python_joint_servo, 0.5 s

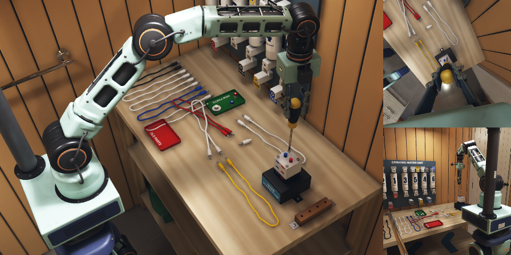R joints 5 43 -24 57 16 83 80, 617 -181 1167, 0 1 -100, 96 -26 0, 28. Torso joints 444. Base. Camera -28 -877 2037, 30 64 -70, 86 -50 -9
arm.servo_j([0.095, 0.755, -0.418, 0.997, 0.288, 1.445, 1.392])
arm.gripper.move(0.028)
torso.move(0.444)
base.move(0.000, 0.000, 0.000)

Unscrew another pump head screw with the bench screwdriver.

arm.servo_j([0.107, 0.755, -0.387, 1.020, 0.270, 1.415, 1.283])
arm.gripper.move(0.000)
